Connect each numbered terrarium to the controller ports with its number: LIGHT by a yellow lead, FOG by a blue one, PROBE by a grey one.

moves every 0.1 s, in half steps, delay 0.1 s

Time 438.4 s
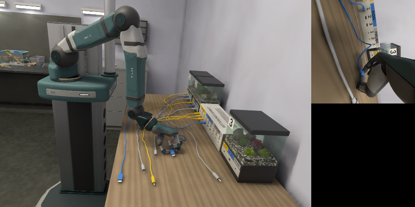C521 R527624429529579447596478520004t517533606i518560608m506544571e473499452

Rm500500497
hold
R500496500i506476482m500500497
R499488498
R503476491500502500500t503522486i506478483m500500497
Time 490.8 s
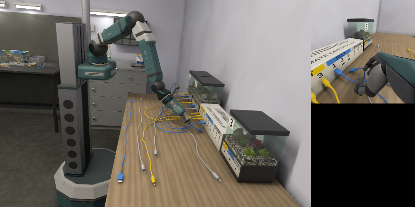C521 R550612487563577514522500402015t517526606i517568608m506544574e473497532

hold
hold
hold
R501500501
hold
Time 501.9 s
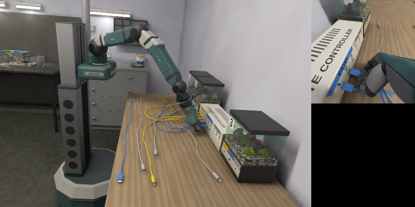C521 R566619483556576532496541409000t517535606i520549606m507545563e480511531

Rt501506497i501494497
Rt501507496i500493496
Rt502508495i501492495
Rt501509495i501491495
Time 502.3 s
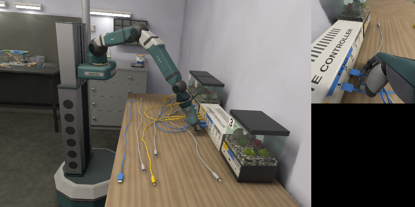C521 R566619483556576532496541409000t517535606i521549607m507546563e480511531

R501498501
Rt501509496
R501500501
R503500500
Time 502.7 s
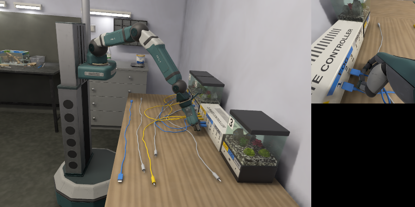C521 R566619483556576532496541409000t517535606i520549607m507546563e480511531

R506500500
hold
R506500500
hold
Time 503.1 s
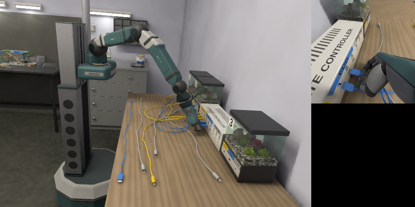C521 R566619483556576532496541409000t517535606i520549607m507546563e480511531

hold
R504498499
hold
Rt502510495i502490494
R507500499500498500500t502512494i502489493
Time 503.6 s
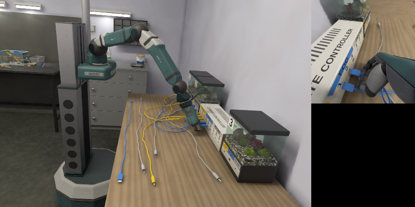C521 R566619483556576532496541409000t517535606i520549607m507546563e480511531

hold
R507500499
R510498499
hold
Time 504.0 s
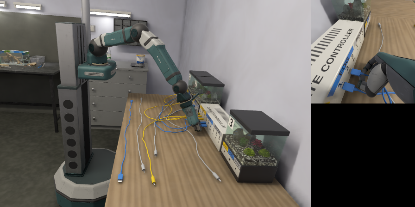C521 R567620483556576532496541409000t517536605i520549607m507546563e480512531

R510498499
R511500500
R513500499
hold
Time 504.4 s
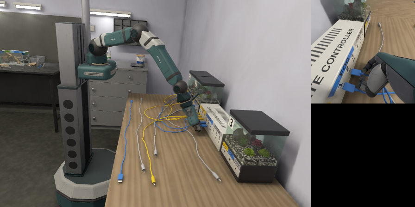C521 R567620483556576532496541409000t516536605i520549607m507546563e480512531

hold
Ri502490493
hold
hold
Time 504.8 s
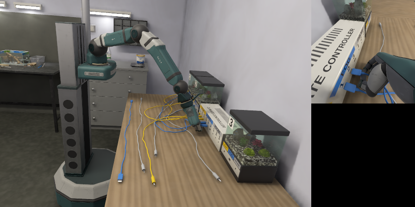C521 R568620483556576532496541409000t515538604i520548606m507545562e481513531

R509498498
hold
R511498498
R513498496
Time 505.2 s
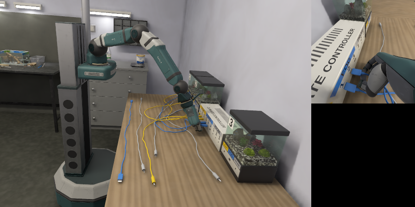C521 R568620483556576532496541409000t515538604i520548606m507545562e481513531

R514498498499498501500
R511498498t504509496i502490493
R513498496
R510498496
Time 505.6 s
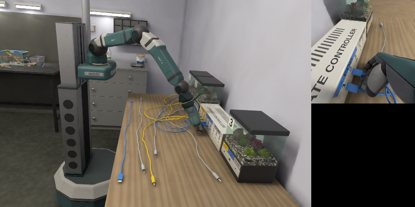C521 R569620483556576533497541409000t514538604i520547606m507545562e481513531

R510498496500500500500
Rt505510496
R506492497
hold
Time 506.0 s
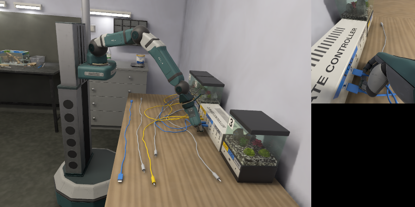C521 R569620483556576533497541409000t514539605i520547607m507545562e481514531

hold
R503496497t505504498i501496496m500499503
R499500499t504495500i499509499m500497505
Rt503490501i497518500m500499507
R497498497t503488502i498517501m500499510
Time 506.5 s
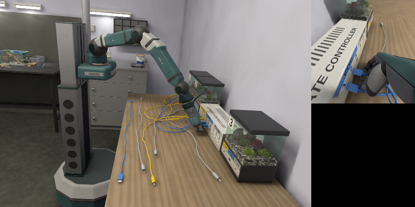C521 R569620483556576533497541409000t515539604i519551606m507543565e481514531

R499494496t503487503m499501510
R499492496500502500500t504490503m499501509
R494492497t503494501m499501506
R487488498t500501500m500501504
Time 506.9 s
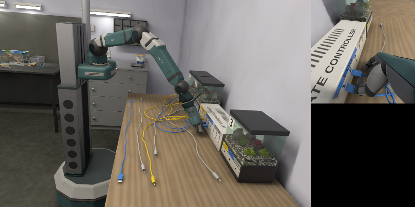C521 R569619483556576532497541409015t518525607i518566608m506543575e481513531

R477476499500502500500t499503499
R466464504m500500499
R452456519497496503500t499502499
R442456537493486504500m500499498
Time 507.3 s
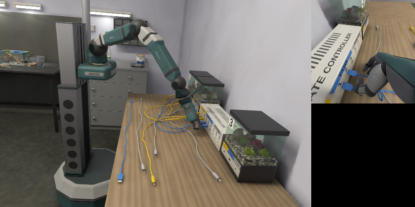C521 R563614483556576532496541409014t518526607i518566608m506544577e478507532

R431464561490478507500t500501500m500500498
R421476580485470508500m500500498
R413486585484468509500
R406492581486470508500
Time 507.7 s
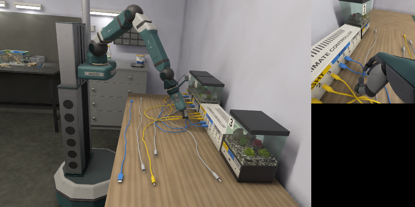C521 R547607496547582533510532406012t517528606i518566608m506544575e471490537

R402496576487474509500
R398498575487474509500
R398498575487474509500
R398494575487476509500
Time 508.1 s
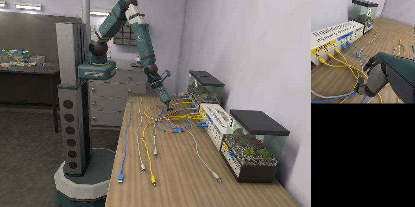C521 R527606510538587532525524406012t517528606i518566608m506544575e462478543

R402488571487476507500
R412484564487478507500
R436486548493484507500
R459492532496490504500
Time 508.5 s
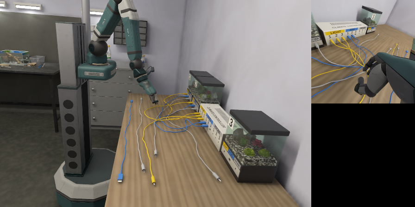C521 R504603526527592528541515410012t517528606i518566608m506544575e453469550

R481496515497494503500
R493498507
hold
hold
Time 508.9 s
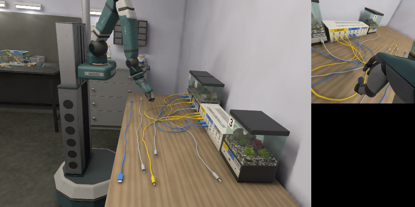C521 R500603529525593527544514412012t517528606i518566608m506544575e450466552

hold
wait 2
R500490500e501490499
R500474500e500474500
R500458500e497460503
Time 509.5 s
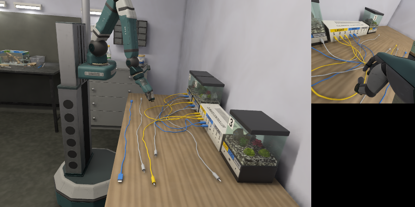C521 R500602529525593528544515412012t517528606i518566608m506544575e450465552

R500450500e493454504
R500450500e493452504
R500456500e499458501
R500470500e510466493
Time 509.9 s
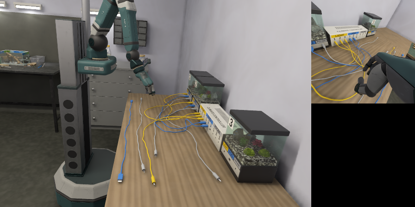C521 R500592529525593528544515412012t517528606i518566608m506544575e449456553

Re513482491
R501498499
hold
hold
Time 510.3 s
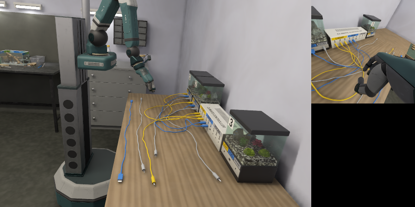C521 R500588528525593528544515412012t517528606i518566608m506544575e451452552

hold
hold
B500500504
B500500510
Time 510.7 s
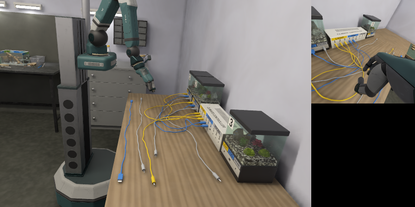C521 R500588528525593528544515412012t517528606i518566608m506544575e450452552

B500500518
B500500526
R501500502 B500500533
B500500539
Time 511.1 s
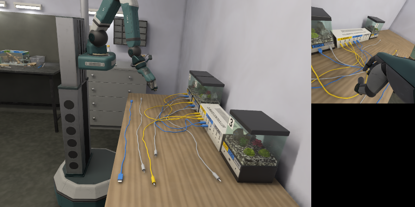C521 R503588535523593529550515414012t517528606i518566608m506544575e451452554

B500500544
B500500550
B500500556
R499500503 B500500562
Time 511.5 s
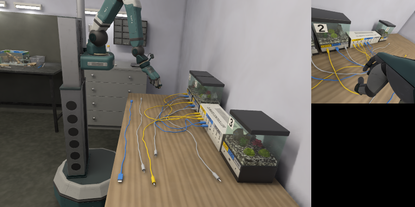C521 R508588549519593532561515422012t517528606i518566608m506544575e454452562

B500500567
B500500571
B500500574
R500500500500500500500 B500500578
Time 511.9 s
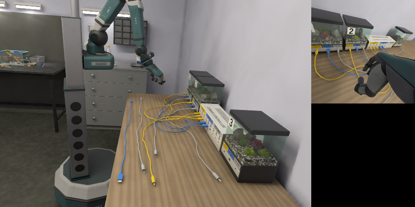C521 R511588572512593535575515436012t517528606i518566608m506544575e456452573

B500500581
B500500583
B500500584
B500500585
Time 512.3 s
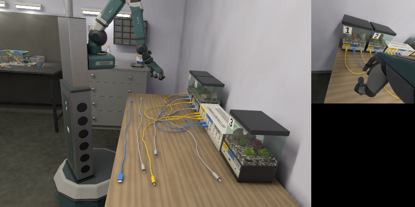C521 R508588599503593537589515456012t517528606i518566608m506544575e455452586

B500500586
B500500586
B500500585
B500500584
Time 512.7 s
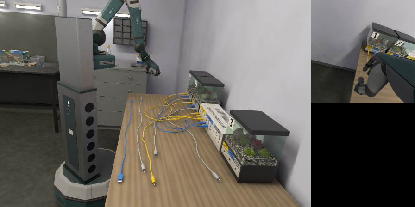C521 R499588626494593537597515480012t517528606i518566608m506544575e451452600

B500500582
B500500579
B500500575
B500500572
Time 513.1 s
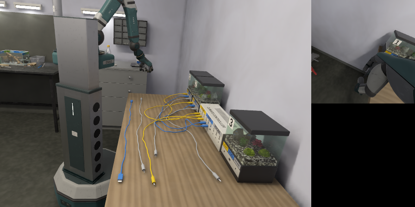C521 R484588649485593534599515504012t517528606i518566608m506544575e443452612

B500500568
B500500564
B500500558
B500500552
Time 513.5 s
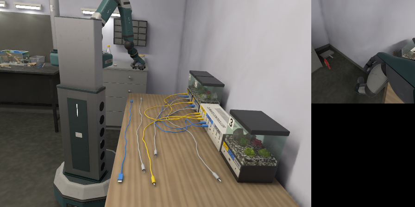C521 R468588664479593530596515523012t517528606i518566608m506544575e435452621

B500500546
B500500541
B500500534
B500500527
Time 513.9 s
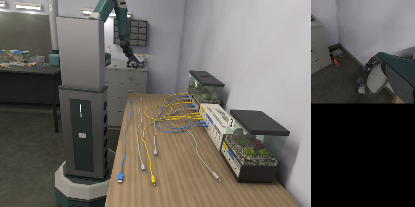C521 R457588672475593528593515535012t517528606i518566608m506544575e428452626

R501498499 B500500520
B500500513
R501500499 B500500506
B497500501
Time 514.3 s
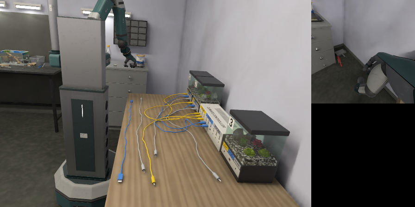C521 R451588676473593526590515541012t517528606i518566608m506544575e425451627

B490500500
B481500501
R500498497 B473500501
B465500502
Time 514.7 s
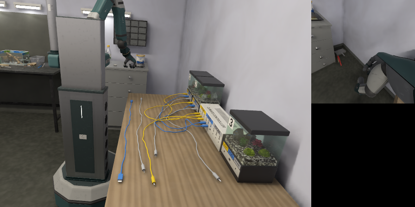C521 R450588670473593526590515541012t517528606i518566608m506544575e425451623

B457500502
B450500503
B445500504
B440500504
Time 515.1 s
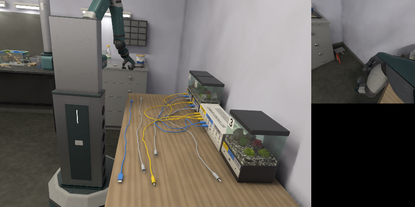C521 R449588652473593525590515541012t517528606i518566608m506544575e424452606

B436500504
B432500504
B429500505
B428500504
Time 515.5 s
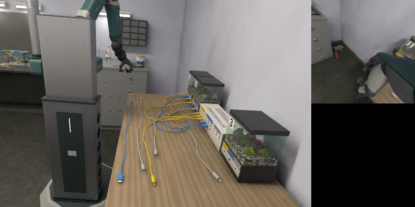C521 R448588624473593525589515542012t517528606i518566608m506544575e424452579

B429500504
B430500504
B431499505
B434499505
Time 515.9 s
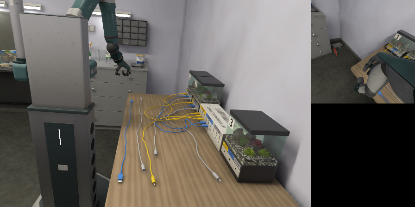C521 R447588598473593525589515543012t517528606i518566608m506544575e423452549

B438500503
B443500501
B449500502
B455500503
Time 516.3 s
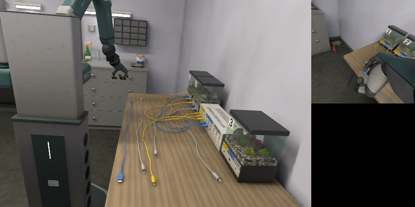C521 R446588571472593525588515544012t517528606i518566608m506544575e423452522

B462500502
B470500502
B479500501
B487500501
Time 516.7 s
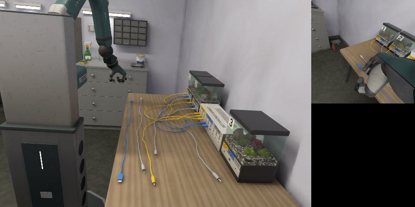C521 R446588554472593525588515545012t517528606i518566608m506544575e423452505

B495500500
B500500494
B501500485
B500500475
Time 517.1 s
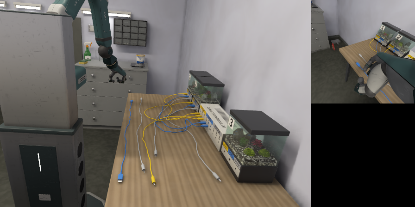C521 R447588552472593525589515544012t517528606i518566608m506544575e423452502

B500500465
R501500499 B500500456
B500500449
B500500442
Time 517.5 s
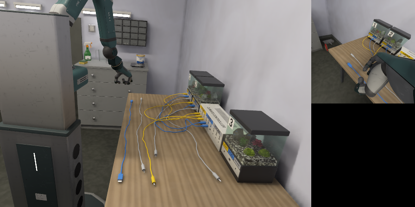C521 R458588546475593527593515534012t517528606i518566608m506544575e428452500

B500500435
R501500498 B500500429
B500500425
B500500421
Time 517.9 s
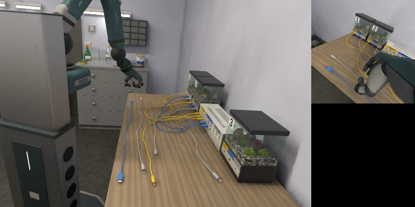C521 R475588532481593532598515515012t517528606i518566608m506544575e437452493

B500500419
B500500418
B500500418
B500500418
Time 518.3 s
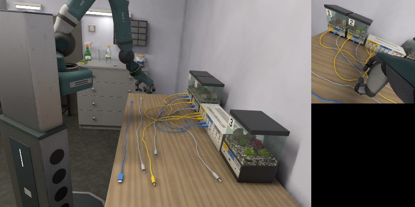C521 R493588511489593535599515491012t517528606i518566608m506544575e446452483

B500500420
B500500425
B500500430
B500500435
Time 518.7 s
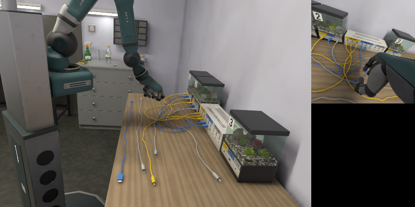C521 R504588488498593537594515469012t517528606i518566608m506544575e452452471

B500500441
B500500449
B500500457
R500498500 B500500466
